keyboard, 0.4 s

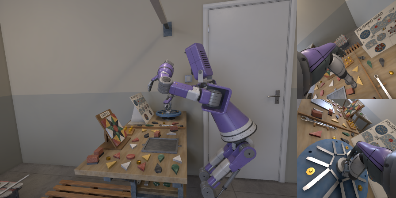R 186 392 1791, 0 100 0, -76 0 -65, 5, tips 17 32 106, 18 60 108, 7 43 69, -10 40 61. L 61 137 1447, 0 100 0, 98 0 -21, 96, tips 15 12 123, 21 -106 124, 4 -106 125, -13 -107 122. Base. Camera 480, -1 15 99, 100 5 0

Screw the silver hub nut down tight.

R> d1 w1 e30 x5 middle 0 0 -3 ring 0 1 -3
